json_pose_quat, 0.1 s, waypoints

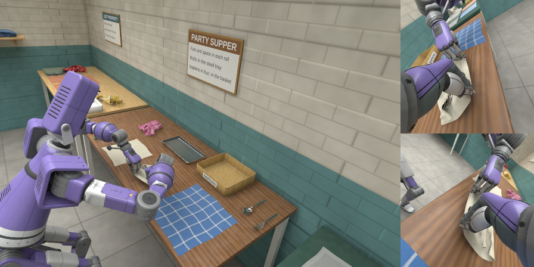R 486 -85 45, 2 0 -100, -15 99 0, 0, tips 15 40 125, 23 50 125, 4 49 126, -13 47 122. L 447 64 46, 1 1 -100, -38 92 0, 0, tips 15 -41 126, 21 -54 126, 4 -48 126, -13 -47 122. Base. Camera -7 -1060 937, 57 68 -46, 79 -61 7
{"right": {"position": [0.486, -0.085, 0.045], "rotation": [0.013, -0.075, 0.997, 0.002], "gripper": 0.000, "thumb": [0.015, 0.040, 0.125], "index": [0.023, 0.050, 0.125], "middle": [0.004, 0.049, 0.126], "ring": [-0.013, 0.047, 0.122]}, "left": {"position": [0.447, 0.064, 0.046], "rotation": [0.007, -0.195, 0.981, 0.003], "gripper": 0.000, "thumb": [0.015, -0.041, 0.126], "index": [0.021, -0.054, 0.126], "middle": [0.004, -0.048, 0.126], "ring": [-0.013, -0.047, 0.122]}, "base": [0.000, 0.000, 0.000]}

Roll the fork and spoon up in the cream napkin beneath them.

{"right": {"position": [0.497, -0.086, 0.059], "rotation": [0.020, -0.067, 0.998, 0.001], "thumb": [0.018, 0.063, 0.115], "index": [0.019, 0.038, 0.120], "middle": [0.005, 0.041, 0.122], "ring": [-0.013, 0.048, 0.122]}, "left": {"position": [0.459, 0.068, 0.062], "rotation": [0.010, -0.202, 0.979, -0.001], "thumb": [0.017, -0.068, 0.115], "index": [0.020, -0.040, 0.120], "middle": [0.005, -0.040, 0.122], "ring": [-0.013, -0.048, 0.122]}, "base": [-0.001, 0.000, 0.000]}
